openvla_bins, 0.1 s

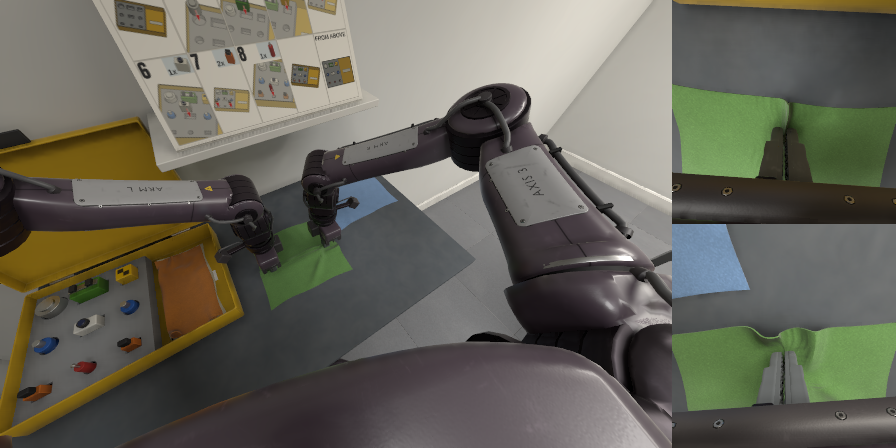R -33 57 696, -1 61 79, 49 69 -53, 2. L -184 122 646, 0 61 79, -48 -69 53, 2. Base. Head -15 52. Camera 599, 0 -61 -79

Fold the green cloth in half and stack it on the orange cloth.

128 127 126 128 129 128 4 128 127 126 128 128 128 11 128 128 128 128 128
